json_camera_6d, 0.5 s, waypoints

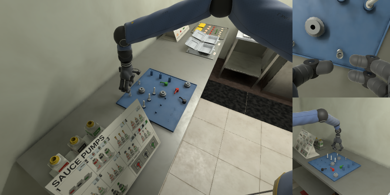R -116 -64 923, -1 68 73, -32 69 -65, 26, tips 0 -25 159, 15 23 160, -15 23 160. Base. Camera 729, 1 -67 -74
{"arm": {"position": [-0.116, -0.064, 0.923], "rotation": [0.949, 0.242, -0.204, -0.316, 0.694, -0.647], "gripper": 0.026, "thumb": [0.000, -0.025, 0.159], "index": [0.015, 0.023, 0.160], "middle": [-0.015, 0.023, 0.160]}, "base": [0.000, 0.000, 0.000]}

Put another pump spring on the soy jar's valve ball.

{"arm": {"position": [-0.113, -0.056, 0.942], "rotation": [0.949, 0.241, -0.205, -0.316, 0.695, -0.646], "gripper": 0.026, "thumb": [0.000, -0.025, 0.159], "index": [0.015, 0.023, 0.160], "middle": [-0.015, 0.023, 0.160]}, "base": [0.000, 0.000, 0.000]}
